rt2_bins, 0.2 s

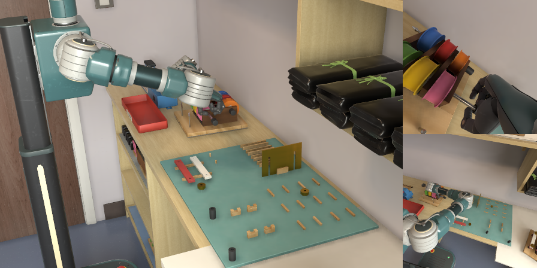R 530 86 78, -6 -3 -100, 99 -10 -6, 9, tips 17 30 106, 18 64 108, 7 43 74, -10 41 64, -21 40 58. Base. Camera -57 -1569 833, 28 86 -43, 94 -33 -4

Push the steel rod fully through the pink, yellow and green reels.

0 119 99 130 132 120 133 231 128 128 128 128 128 128 128 128 128 128 128 129 128 127 129 128 128 128
